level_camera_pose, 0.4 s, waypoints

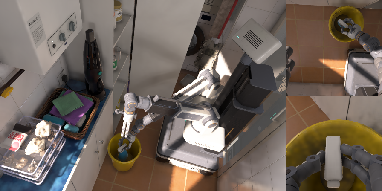R 11 1578 743, -49 75 -43, -66 0 75, 18, tips 0 -19 145, 12 16 146, -12 15 146. L 33 1107 669, 0 100 0, 25 0 97, 126, tips 0 75 145, 12 -74 147, -12 -74 147. Camera 1926, 9 77 63, 99 -11 0
R503895436451575457434500575018t500500500i500500500m500500500 L508777417500600500525500597126t500500500i500500500m500500500

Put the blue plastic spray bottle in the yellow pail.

R503904436451575457434500575004t500525488i500482493m500482492 L508787417499600500525500597126
